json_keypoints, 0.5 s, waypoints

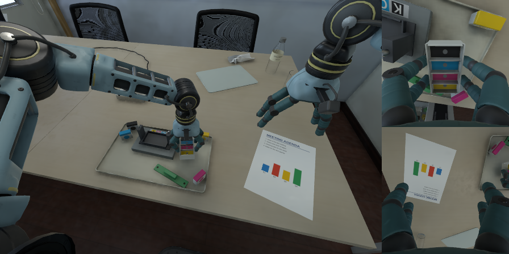R 451 -166 262, 0 0 -100, 0 100 0, 112, tips 19 -66 131, 19 66 131, -19 66 131, -19 -66 131. L 465 98 71, 1 -1 -100, 24 -97 1, 46, tips 19 30 131, 19 -32 131, -19 -31 131, -19 31 131. Base. Camera 131 15 553, 65 13 -75, 20 -98 0
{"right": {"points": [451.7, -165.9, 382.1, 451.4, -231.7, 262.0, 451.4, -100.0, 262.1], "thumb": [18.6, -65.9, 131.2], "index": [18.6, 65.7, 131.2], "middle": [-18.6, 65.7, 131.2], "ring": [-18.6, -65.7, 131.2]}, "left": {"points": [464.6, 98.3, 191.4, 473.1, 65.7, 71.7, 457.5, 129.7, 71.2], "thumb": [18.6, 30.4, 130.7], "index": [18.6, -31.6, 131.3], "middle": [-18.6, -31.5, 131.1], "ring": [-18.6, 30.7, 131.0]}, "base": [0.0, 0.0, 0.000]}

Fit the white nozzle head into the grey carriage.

{"right": {"points": [451.6, -165.5, 382.2, 451.3, -231.4, 262.2, 451.3, -99.7, 262.1]}, "left": {"points": [478.7, 166.0, 293.3, 460.2, 148.3, 173.3, 497.4, 183.0, 173.3], "thumb": [18.6, 13.4, 126.2], "index": [18.6, -4.8, 122.8], "middle": [-18.6, -5.7, 123.0], "ring": [-18.6, 5.8, 123.4]}}
